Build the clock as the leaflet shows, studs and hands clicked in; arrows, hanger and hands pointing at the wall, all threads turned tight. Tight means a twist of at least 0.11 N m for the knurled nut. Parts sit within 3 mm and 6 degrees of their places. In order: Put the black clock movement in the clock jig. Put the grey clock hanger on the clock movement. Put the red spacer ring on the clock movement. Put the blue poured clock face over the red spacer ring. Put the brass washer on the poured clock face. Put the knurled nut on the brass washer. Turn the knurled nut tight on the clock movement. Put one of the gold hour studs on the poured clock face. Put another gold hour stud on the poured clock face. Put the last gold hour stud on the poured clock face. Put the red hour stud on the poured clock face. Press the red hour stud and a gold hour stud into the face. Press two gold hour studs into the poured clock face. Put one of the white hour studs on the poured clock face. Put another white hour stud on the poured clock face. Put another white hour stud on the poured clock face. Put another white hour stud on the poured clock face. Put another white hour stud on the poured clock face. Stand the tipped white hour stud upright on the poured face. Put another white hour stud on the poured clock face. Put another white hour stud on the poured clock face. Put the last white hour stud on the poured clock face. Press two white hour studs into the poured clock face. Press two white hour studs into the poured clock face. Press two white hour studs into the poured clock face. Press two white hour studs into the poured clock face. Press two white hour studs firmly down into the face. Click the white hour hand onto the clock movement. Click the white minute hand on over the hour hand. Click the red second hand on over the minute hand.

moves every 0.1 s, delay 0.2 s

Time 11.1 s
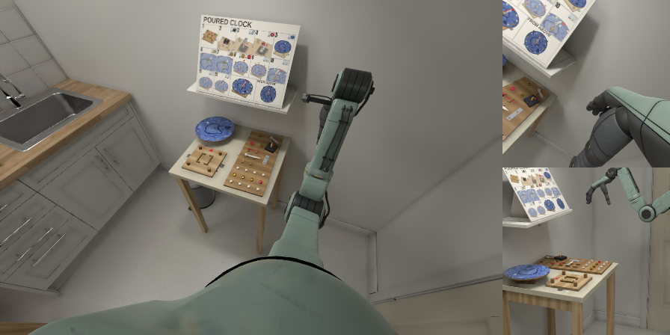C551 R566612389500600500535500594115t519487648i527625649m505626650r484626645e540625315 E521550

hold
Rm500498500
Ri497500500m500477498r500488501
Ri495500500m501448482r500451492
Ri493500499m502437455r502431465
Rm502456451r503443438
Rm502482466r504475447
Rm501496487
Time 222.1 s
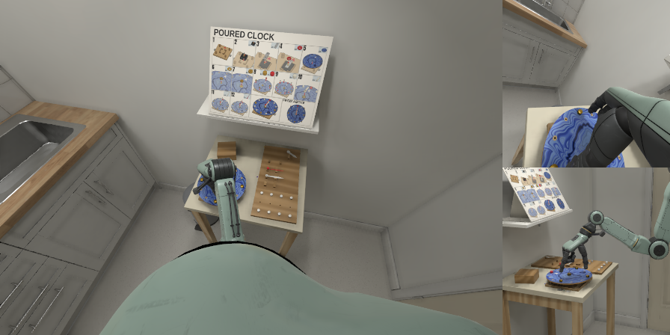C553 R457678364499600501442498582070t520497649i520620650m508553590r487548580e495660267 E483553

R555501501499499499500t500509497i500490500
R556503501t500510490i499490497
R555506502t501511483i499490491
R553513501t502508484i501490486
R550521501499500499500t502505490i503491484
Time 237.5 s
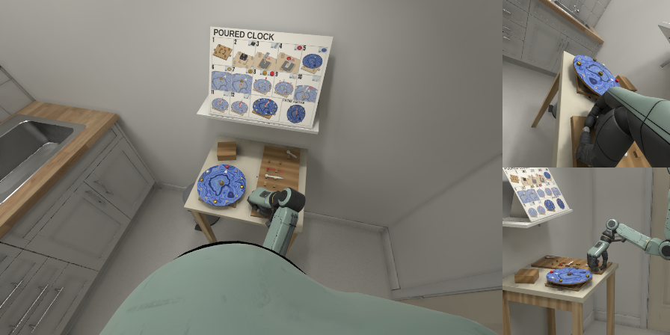C553 R509700344500600500426500567002t522539628i525568630m508552589r487548579e503663250 E483553

R498491501m500500496r500500497
R489487505m500500496r500500497
R478485508m500500496r500501497
R465482512
R455480516m500501498r500501498
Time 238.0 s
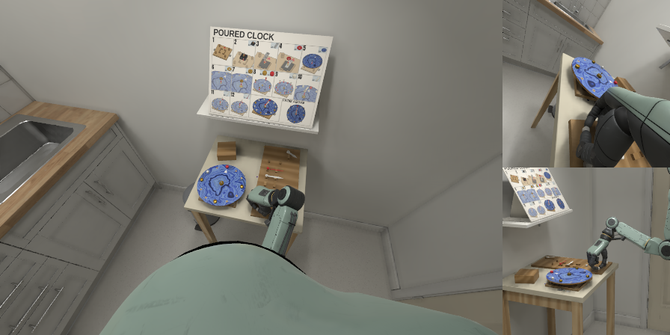C553 R507697344500600500426500567001t522540628i525568630m508552582r487548573e503663251 E483553

R449483518
R446487519m500501499r500501498
R445493519
R444498519
R444501519
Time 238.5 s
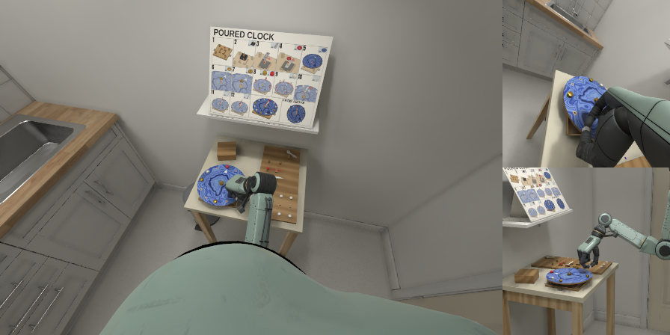C553 R483688352501600500426501567001t522540628i525568630m508554578r487550570e501662257 E483553

R445503520
R450504518
R456504516
R468503511
R481502507
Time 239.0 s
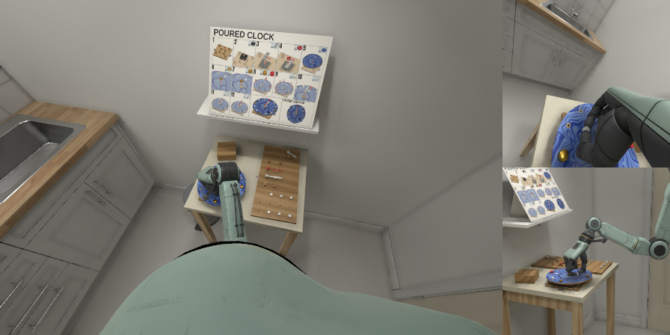C553 R453688362501600499426501567001t522540628i525568630m508554578r487551569e494660267 E483553

R492501503
hold
hold
R500504501
R500507501
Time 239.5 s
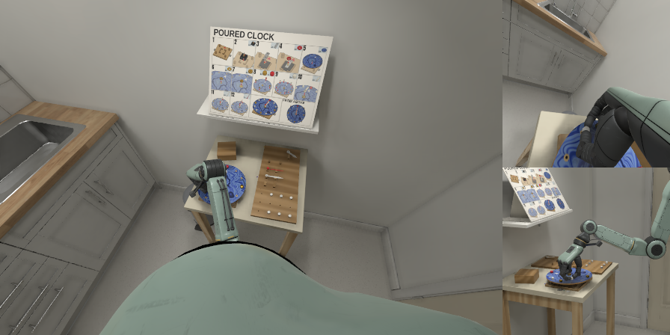C553 R443689365501600500426500567001t522540628i525568630m508554578r487551569e491659270 E483553

R500508501
R500507500
R500504500
hold
hold
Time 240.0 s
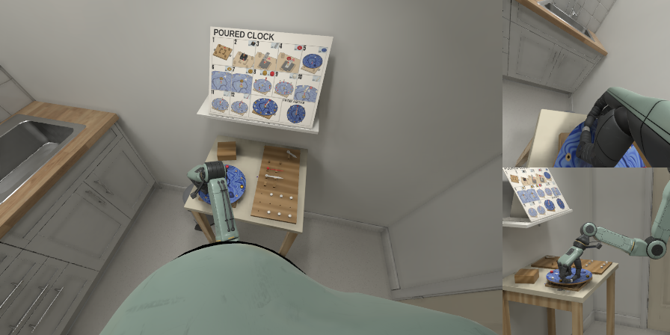C553 R443692366500600500426500567001t522540628i525568630m508554578r487551569e491659270 E483553

Rt500502499i500498499
Rt500501500i500499500
Rt500499500i500501500
Rt500499500
Rt500499500i500501500
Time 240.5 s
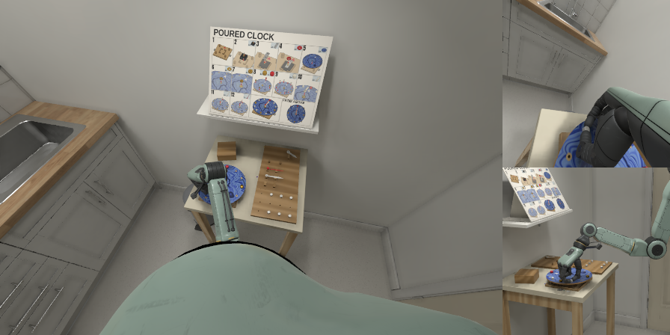C553 R443692366500600500426500567001t522540628i525568630m508554578r487551569e491659270 E483553

Rt500499500i500502500
Rt500496500i499504500
hold
Rt501499500i500502500
Rt500501500
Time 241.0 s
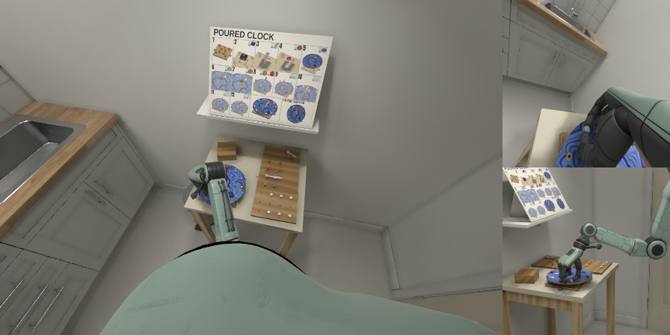C553 R443692366500600500426500567005t522538628i524571630m508554578r487551569e491659270 E483553

R500497500t500502500
R500493500
R507490500i499502500m500499504r500499504
R518488500m500500507r500499506
R533489499m500500507r500499507
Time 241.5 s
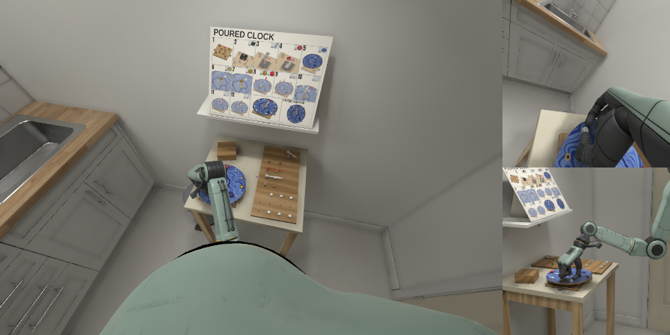C553 R443691366500600500426500567007t522537628i524573630m508554578r487550569e491659270 E483553

R546492498m500500506r500499506
R554495498m500500503r500499504
R557497499m500500502
R558499499m500500502r500500501
R559500499
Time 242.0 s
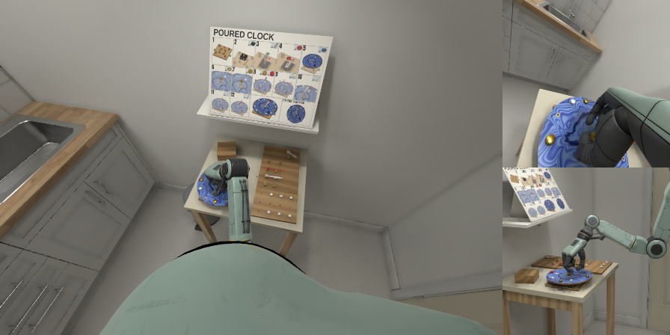C553 R466686365500600501426499567007t522538628i524575630m508553587r487548579e497660269 E483553

R559501498
R559500498
R559501499
R559503499
R555507499
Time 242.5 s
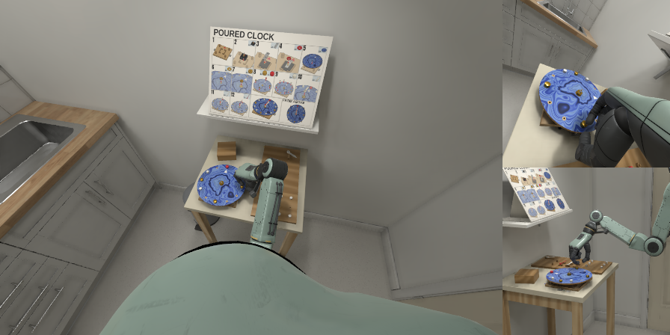C553 R498686365500600501426499567007t522538628i524575630m508553589r487548579e505660269 E483553

R548512499
R536514499
R523512500
R511507500
R504503500
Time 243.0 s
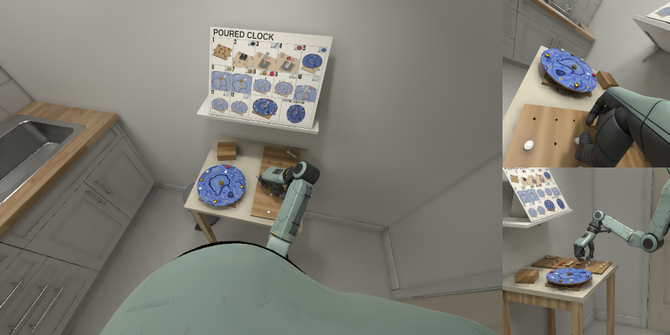C553 R523691365500600500426499567007t522538628i524575630m508553589r487548579e514657273 E483553

hold
hold
hold
R498509498i500501500
R497517496
R497518497
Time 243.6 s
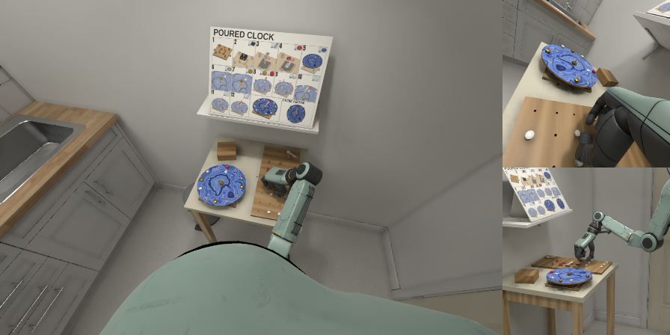C553 R525694365500600500426500567007t522538628i524575630m508553589r487548579e514657273 E483553

R499513499500499500500
R500508500
hold
hold
Rt500501500i500499501
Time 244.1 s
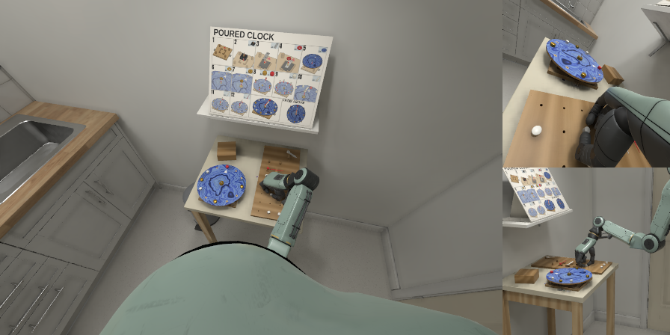C553 R524700364500600500425500566007t522538628i524575630m508553589r487548579e514658271 E483553

Rt500504500i500496501
Rt500504500
Rt500500501i501496500
Rt500497500i501496500
Ri501496501
Ri500496501
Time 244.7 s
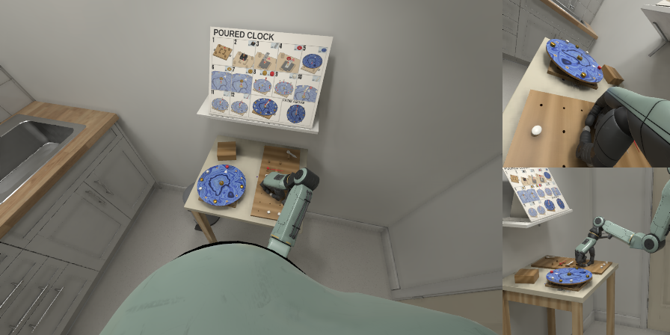C553 R525700364500600500425500567003t522540629i525571630m508553589r487548579e514658272 E483553

Ri500496501
R500501499i500498500
Rt500503499i500499499
R500500499t500505498i500498498m500500496r500500497
R500496500r500500496
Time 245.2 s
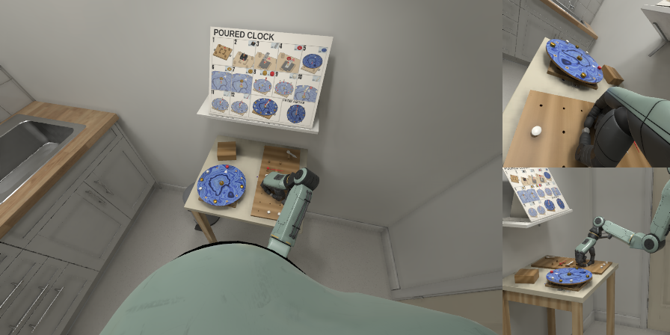C553 R524700364500600500425500567003t522537629i525566631m508553589r487548579e514658271 E483553

R498491501t501505499i501497499m500500496
R489488506m500500496r500500497
R477488512m500500496r500500497
R463485520t500503499m500500496r500500497
R454483525i500496498m500500496r500501497
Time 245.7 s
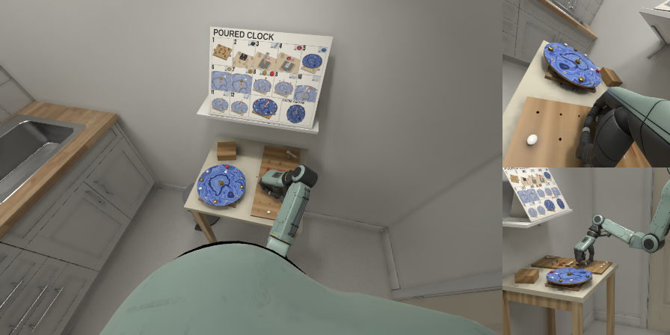C553 R521696365500600500425500567001t522539628i525567631m508553583r487549574e513658272 E483553

R448486527t500502500i500497499m500500498
R446491527t500502499r500502499
R446495528t501503499i501497498
R446498528t501505498i501495498r500501499
R445500528
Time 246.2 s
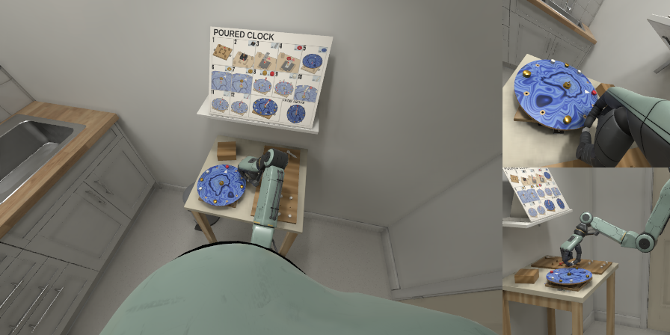C553 R491689380501600499425501566001t522539629i525566631m508553579r487551571e505655282 E483553

R446500528m500500499
R450500526r500500499
R455500523
R468500517
R481500510
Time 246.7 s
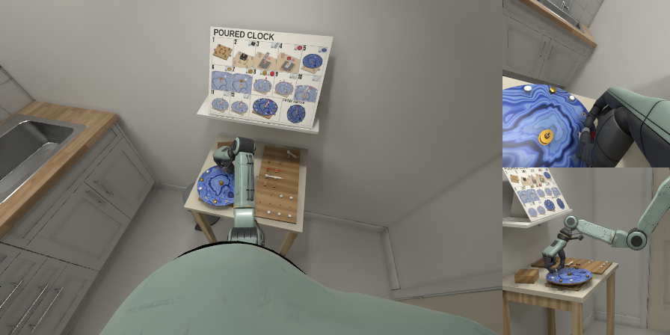C553 R465689393501600499425501566001t522539629i525566631m508553578r487551570e497650292 E483553

R492500504
R498500501t500503499i500497498m500500501
Rm500500502r500499502
Rm500500503
R501501500t501503499r500499503
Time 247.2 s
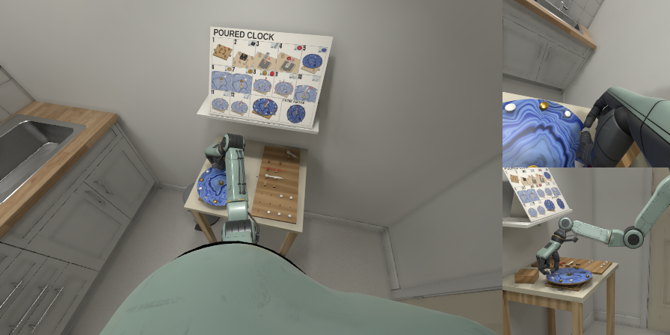C553 R458689397500600500425500566001t522539629i525566631m508553578r487551569e493647297 E483553

R500503501m500500502
R500506501
R500507501
R500507501
hold
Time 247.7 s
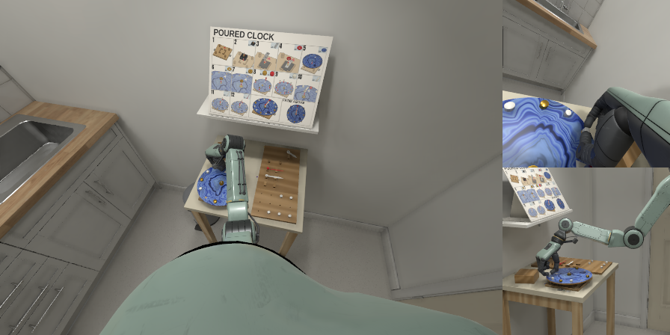C553 R458691397500600500425500567001t522539629i525566631m508553582r487550573e493647297 E483553

hold
R500502500
R500500501t500504499
Rm500500499r500501499
R499501500i501496498m500500498r500501498
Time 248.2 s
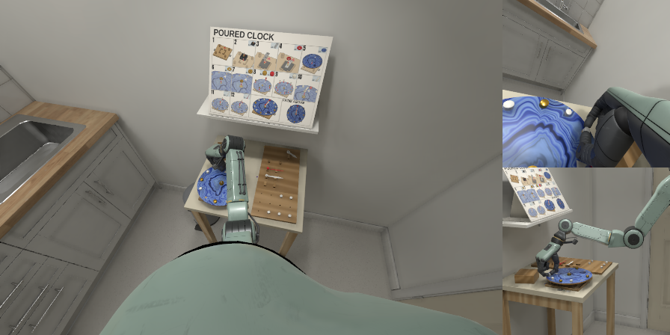C553 R458691398500600500425500567001t522539628i525566630m508553582r487550573e493647297 E483553

R499501499m500500497r500501498
Rr500500498
R500501499
R500501498
R501501499
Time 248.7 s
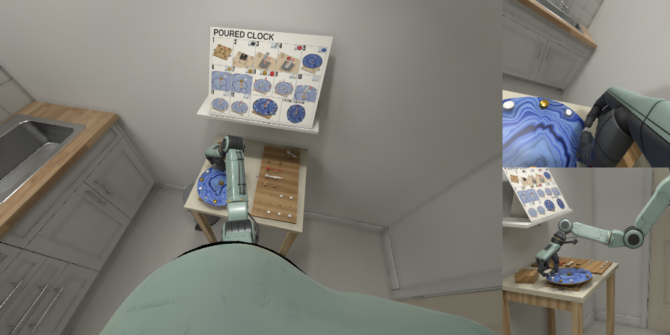C553 R457691398500600500425500567001t522539628i525566630m509553579r487551570e493647297 E483553

hold
R502500501
hold
R500501501
hold
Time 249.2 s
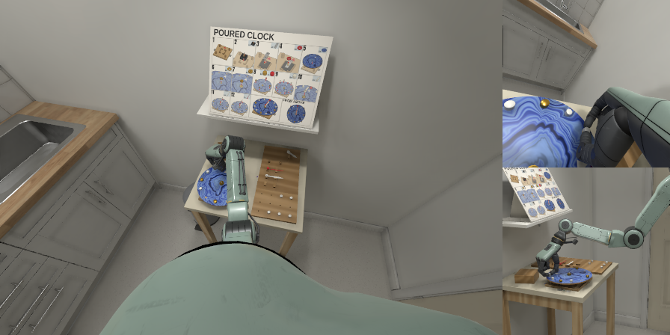C553 R458691397500600500425500566001t522539629i525566630m509553579r487550570e493648297 E483553

hold
R500500500
R500501500
R500502500
hold
hold
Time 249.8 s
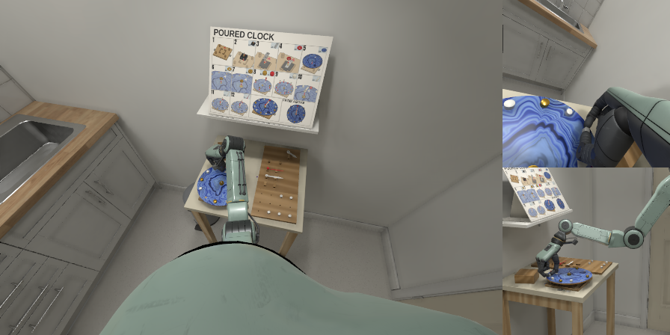C553 R458692397500600500425500567001t522539629i525566630m509553579r487550570e493648297 E483553

Ri500497499m500500499
Rt500501500i500499500m500500499
Rt500499500i500501500m500500501
Rm500500501
Rt500499500i500501500
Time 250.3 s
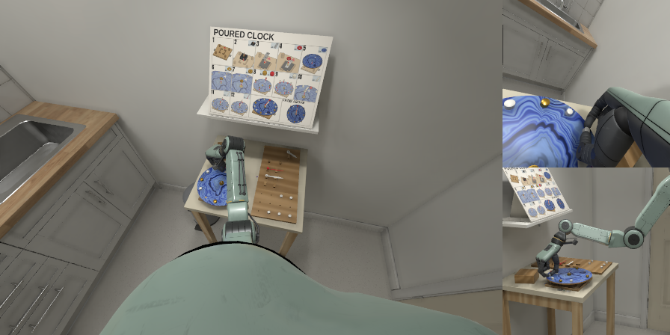C553 R458692397500600500425500567002t522539629i525566631m509553578r487550570e493648297 E483553

Rt500499500i500501500
Rt500497500i500503500
Rt500495500i499505500
Rt500497500
Rt500501500
Ri500501500
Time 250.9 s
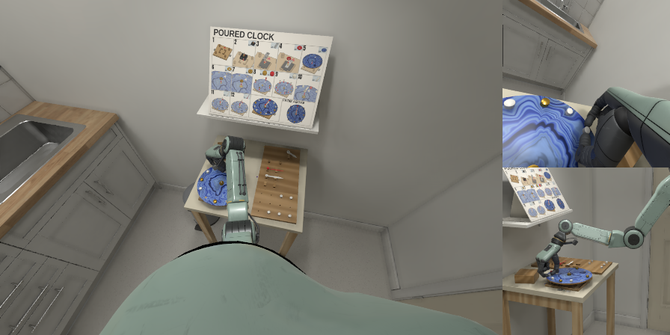C553 R458692397500600500425500567008t522535629i525570630m509553579r487550570e493648296 E483553

R500495500t500503500
R501490499
R508486493i500502500m500499504r500499504
R518484484t501501500m500500507r500499506
R530484473m499500507r500499507
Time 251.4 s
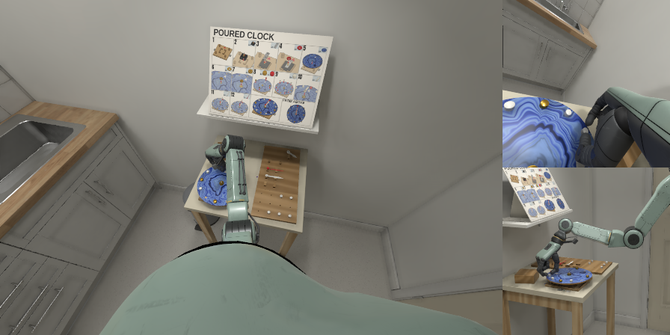C553 R458690397500600500425500567007t522536629i524573630m509553579r487550570e493647296 E483553

R539487465t500501500m499500506r500499505
R544492461t500501500r500499504
R545497460m500500502
R546500459499500500500
R546501459m500500501
